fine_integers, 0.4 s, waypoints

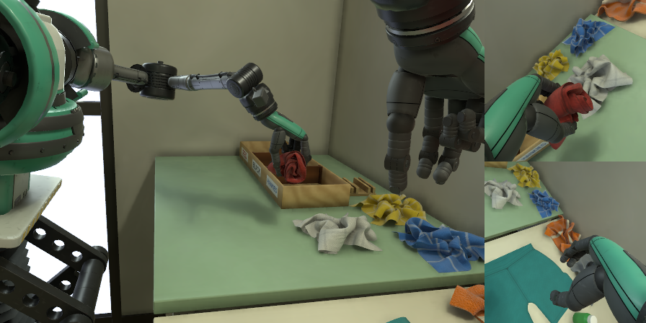R 503 -380 278, -1 1 -100, 89 45 0, 49, tips 15 15 125, 23 79 126, 6 79 126, -10 40 66, -22 39 59. L 552 106 134, 0 0 -100, -100 10 0, 21, tips 15 -29 125, 23 -64 125, 6 -65 125, -10 -41 65, -22 -39 59. Base. Camera 261 -688 377, 22 94 -26, 98 -21 4
50339,-37990,27806,-16470,-26654,-35,4932,1512,1476,12473,2332,7886,12551,624,7928,12552,-1010,4043,6579,-2170,3895,5944,55158,10608,13373,21077,-23270,66,2068,1519,-2902,12477,2337,-6444,12530,624,-6498,12517,-992,-4056,6489,-2161,-3943,5892,0,0,0

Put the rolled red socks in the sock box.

50484,-37964,21111,-16447,-26611,85,4936,1525,1454,12474,2328,7891,12548,618,7891,12547,-1024,4049,6551,-2130,3830,5868,55128,10593,13573,21077,-23271,69,1954,1534,-3021,12409,2390,-6316,12506,624,-6488,12478,-995,-4058,6425,-2141,-3945,5904,3,5,-1
